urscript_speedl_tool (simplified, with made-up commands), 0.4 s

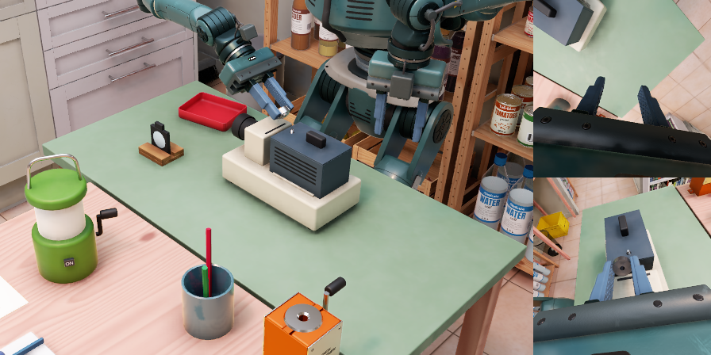R 44 689 1237, 61 53 -59, -70 0 -72, 25. L 227 610 1038, 0 100 0, 94 0 -34, 50. Base. Camera 854, 1 56 83, 100 -3 0

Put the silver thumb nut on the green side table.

right: speedl(in_tool([-0.006, -0.011, -0.013, 0.04, -0.07, -0.02]), a=5)
right: rq_move(222)
left: speedl(in_tool([0.006, -0.011, 0.003, 0.00, 0.00, -0.09]), a=5)
left: rq_move(138)
set_base([0.000, 0.000, 0.000])
